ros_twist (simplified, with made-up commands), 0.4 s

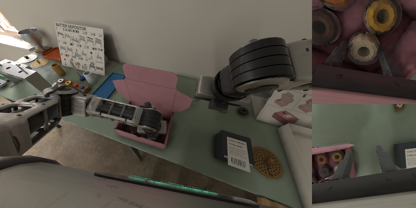R 358 -121 255, 44 -5 -90, -11 -99 0, 50. L 308 57 35, 21 2 -98, 13 -99 0, 67. Base. Head 9 54. Camera 112 11 536, 58 9 -81, 15 -99 0

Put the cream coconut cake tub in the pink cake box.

right_twist: {linear: {x: 0.000, y: 0.000, z: 0.000}, angular: {x: 0.00, y: 0.00, z: 0.00}}
right_gripper: {position: 0.050}
left_twist: {linear: {x: 0.000, y: -0.001, z: -0.008}, angular: {x: 0.00, y: -0.01, z: 0.00}}
left_gripper: {position: 0.083}
cmd_vel: {linear: {x: 0.000, y: 0.000}, angular: {z: 0.000}}
head: {pan: 0.00, tilt: 0.00}
